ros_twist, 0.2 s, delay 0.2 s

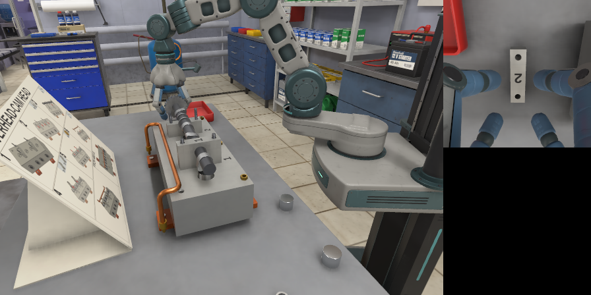R 628 -120 95, 1 0 -100, 39 92 0, 56, tips 0 -37 157, 38 0 157, 0 38 157, -38 0 158. Base. Camera 386 738 413, 8 -88 -47, -100 -8 -3

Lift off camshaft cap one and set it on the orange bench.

twist: {linear: {x: -0.056, y: 0.136, z: 0.166}, angular: {x: 0.00, y: 0.00, z: 0.00}}
gripper: {position: 0.056}
thumb: {thumb_x: 0.000, thumb_y: 0.000, thumb_z: 0.000}
index: {index_x: 0.000, index_y: 0.000, index_z: 0.000}
middle: {middle_x: 0.000, middle_y: 0.000, middle_z: 0.000}
ring: {ring_x: 0.000, ring_y: 0.000, ring_z: 0.000}
cmd_vel: {linear: {x: 0.000, y: 0.000}, angular: {z: 0.00}}
